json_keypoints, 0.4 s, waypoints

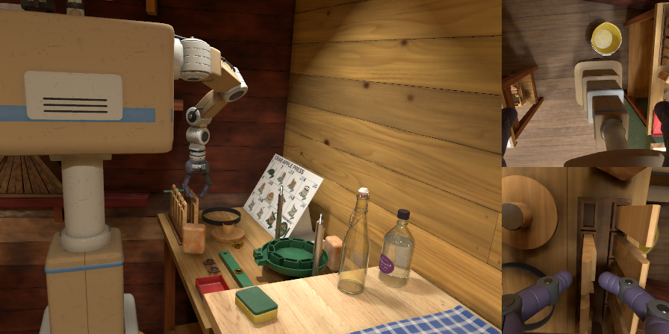R 382 -382 965, 0 0 -100, -3 100 0, 24, tips 0 -21 146, 0 20 146. L 391 123 1493, 0 0 -100, 0 -100 0, 126, tips 0 75 146, 0 -74 147. Base. Camera -1060 -61 1476, 91 -34 -25, -33 -94 6
{"right": {"points": [381.2, -381.3, 1084.6, 382.4, -403.9, 964.7, 381.1, -359.7, 964.5], "thumb": [0.0, -20.5, 146.0], "index": [0.0, 20.3, 146.4]}, "left": {"points": [391.2, 122.8, 1613.4, 390.9, 49.9, 1493.3, 390.9, 196.0, 1493.5], "thumb": [0.0, 74.6, 146.0], "index": [0.0, -74.1, 146.5]}, "base": [0.0, 0.0, 0.000]}

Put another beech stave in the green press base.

{"right": {"points": [382.1, -381.9, 1069.5, 382.5, -404.3, 949.6, 381.8, -360.0, 949.5], "thumb": [0.0, -21.0, 145.7], "index": [0.0, 20.8, 146.2]}, "left": {"points": [391.0, 122.6, 1613.3, 390.9, 49.6, 1493.3, 391.0, 195.7, 1493.4]}, "base": [0.0, -0.1, 0.000]}
